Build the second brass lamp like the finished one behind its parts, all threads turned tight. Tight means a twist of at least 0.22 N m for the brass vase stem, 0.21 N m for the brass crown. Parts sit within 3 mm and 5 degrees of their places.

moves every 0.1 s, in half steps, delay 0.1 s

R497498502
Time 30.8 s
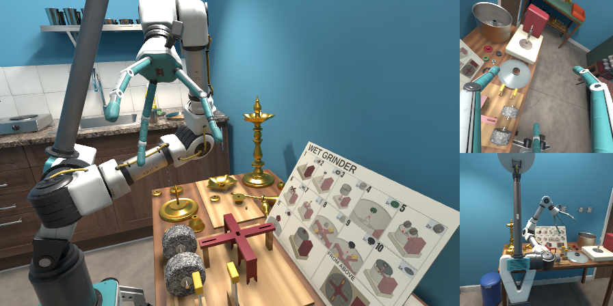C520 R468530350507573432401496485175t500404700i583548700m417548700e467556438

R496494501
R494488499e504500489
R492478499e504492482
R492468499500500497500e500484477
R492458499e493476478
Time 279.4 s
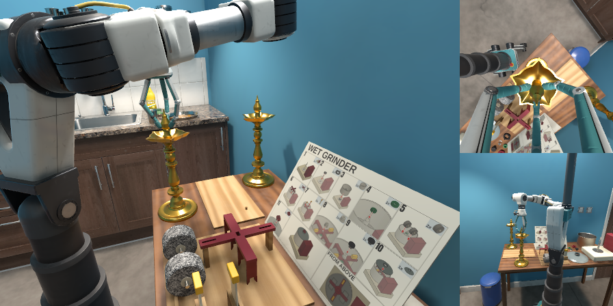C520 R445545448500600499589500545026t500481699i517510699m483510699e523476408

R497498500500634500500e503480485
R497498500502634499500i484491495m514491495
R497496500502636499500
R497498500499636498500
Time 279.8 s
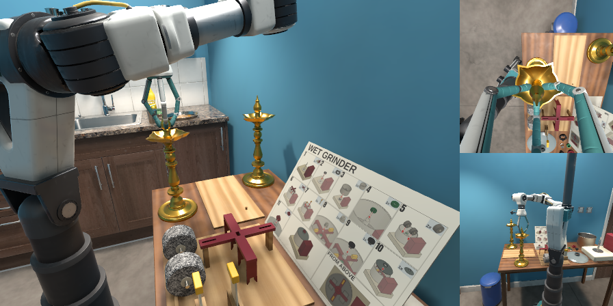C520 R444546448500600499595500469026t500482699i517511699m483510699e522472407

R498498501499634498500t500510497i486492495m511492496e503482488
R498498501499634498500t500508498i489493496m508493497
R497498500500634497500i489494496
R497498500500636500500t500510498i487493496m510492496e500476484
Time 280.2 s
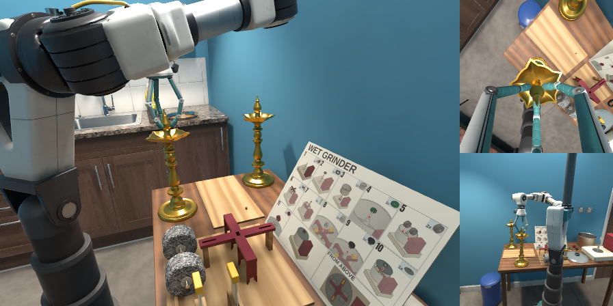C520 R444546448500600499546499411026t500482699i517511699m483510699e522469407

R497498500500636500500t500511497i484493495m511490495
R499498498500636500500t500510497i485495495m509490496
R499498498499634498500t500510497i483494495m510488496
R499498498499634498500t500512496i481494494m511487495
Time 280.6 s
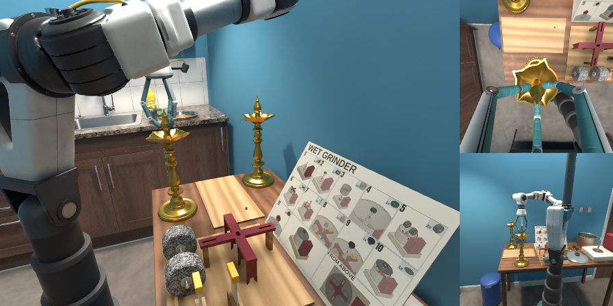C520 R445546448499600499470499405026t500482699i519509699m485512699e521465405

R499498498499630498500i480496494m510485495e496474488
R496498498500482500500i480497494m509484495
R496498498i479499494m508482495
hold
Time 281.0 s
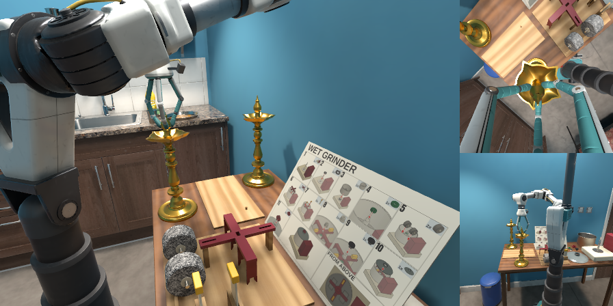C520 R445546448499600499419499441026t500482699i519507699m486513699e520461404

hold
Ri484495495m514487495
Rt500509498i489495497m511491496
R493496501502500499500t500503499i496498499m504497499
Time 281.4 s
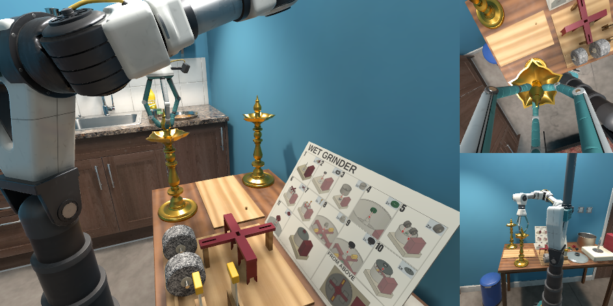C520 R445546448499600499443499418026t500482699i515511699m481509699e521463405

R492496499t500501500i499497500m504500500
R492496499503500498500t500508498i489492496m512494497
Rt500516495i479488492m519489493
Rt500519494i475487490m521487492
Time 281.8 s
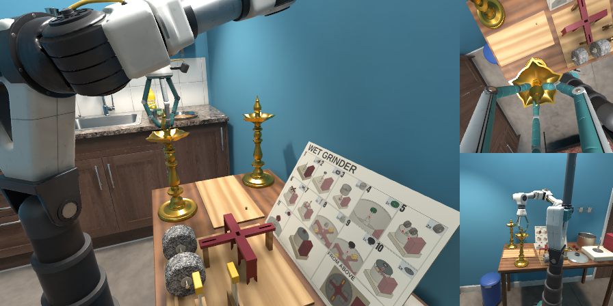C520 R445546448500600500443500418027t500481699i517510700m482510699e521463405

Rm520488492
hold
Rm520487492
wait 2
R494496499500510500500
R494496499500520500500
R494496499500528500500i475489490m519486492
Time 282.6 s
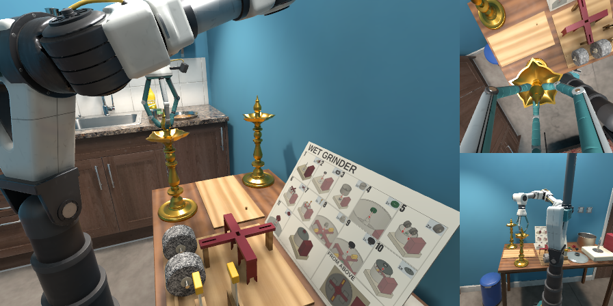C520 R445546448500600500442500418025t500482699i517510699m483509699e521463405

R494496499500530500500
R496496498500530500500
R496496498500530500500t500517494i473492490m516484492
R496496498500524500500
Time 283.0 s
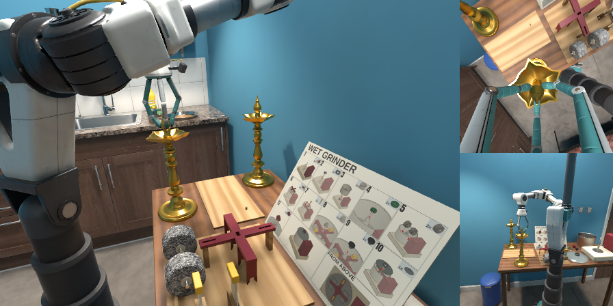C520 R445546448500600500430500429026t500482699i518508699m485511699e520462405

R496496498500520500500i472494490m514481492
R496498498500500500500t501517494i471496490
Rt501517494i470496490m513480493
hold
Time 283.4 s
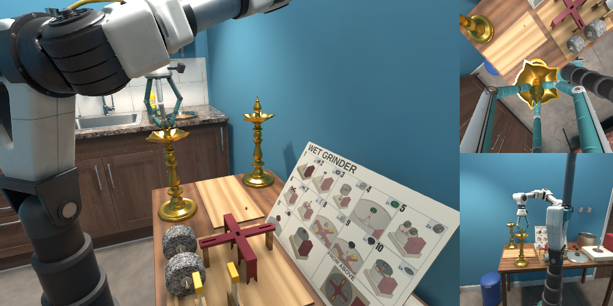C520 R445546448500600500423500436026t500481699i519508699m485511699e520462405

Rt501518494i470497490m513479493
hold
Rt501516495i476492491m514486494
R498496497500494500500t500507498i488499497m505491498
R499496496500482500500t500499500i500501500m499500500
